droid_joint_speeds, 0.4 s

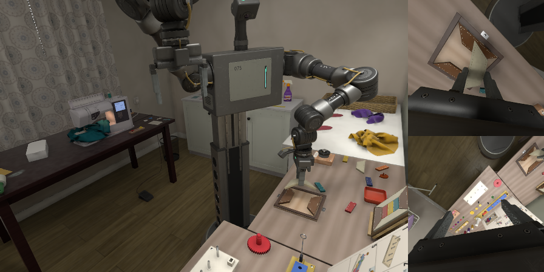R joints -25 147 32 91 -80 49 125, 483 -413 548, 0 0 -100, 0 100 0, 110. L joints 84 8 -116 109 -66 -15 -110, 396 78 90, 0 0 -100, -87 50 0, 36. Torso joints 862. Base. Camera 1072 -565 680, -87 30 -38, 35 93 -8

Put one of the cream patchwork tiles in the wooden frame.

[0.00, -0.01, 0.00, 0.01, 0.00, -0.01, 0.01, 0.00, 0.06, -0.26, -0.04, -0.50, 0.09, 0.26, -0.94, 0.68, 0.003, 0.000, 0.000, 0.000]
